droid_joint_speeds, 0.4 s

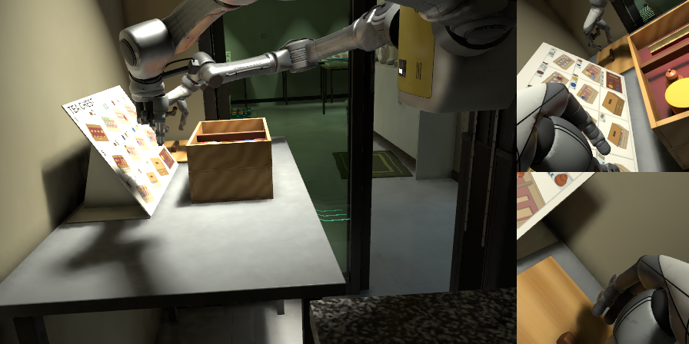R joints 49 63 -52 83 52 -50 24, 776 -460 102, 8 -16 -98, 98 18 5, 32, tips 15 27 134, 26 75 136, 7 75 135, -11 43 71. L joints 92 50 -93 92 117 -33 -24, 706 64 180, 3 -9 -100, -32 94 -9, 4, tips 16 -36 134, 17 -65 136, 7 -47 80, -11 -44 71. Torso joints 706. Base. Camera 489 986 372, 0 -95 -30, -100 1 -5

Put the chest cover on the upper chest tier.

[-0.03, -0.09, 0.00, -0.21, -0.25, -0.05, 0.27, 0.69, 0.000, 0.000, 0.000, 0.000, 0.000, 0.000, 0.000, 0.000, 0.000, 0.000, 0.000, 0.000, -0.17, 0.00, 0.07, -0.16, 0.06, -0.04, -0.23, 0.95, 0.000, 0.000, 0.000, 0.000, 0.000, 0.000, 0.000, 0.000, 0.000, 0.000, 0.000, 0.000, 0.003, 0.000, 0.000, 0.000]
